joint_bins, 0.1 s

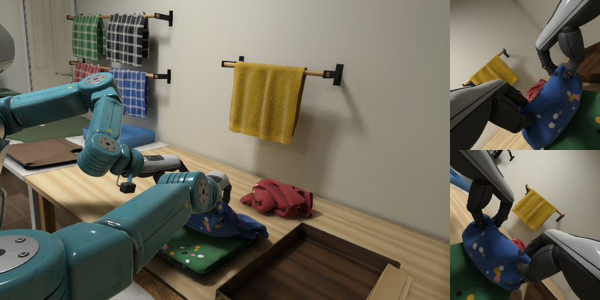R joints 114 57 -96 107 78 -21 16, 650 -138 136, 36 36 -86, 61 61 51, 4, tips 19 40 122, 21 60 125, 5 59 124. L joints 128 -4 -107 101 48 -104 120, 591 -34 135, 48 14 -87, -83 -25 -50, 4, tips 13 -39 123, 22 -58 125, 4 -58 126. Torso joints 116. Base. Camera 398 -722 462, 39 88 -28, 92 -38 8

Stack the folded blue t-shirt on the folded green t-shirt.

125 132 128 133 121 130 132 0 128 128 128 128 128 128 128 128 128 121 126 131 129 122 121 128 0 128 128 128 128 128 128 128 128 128 128 128 128 128
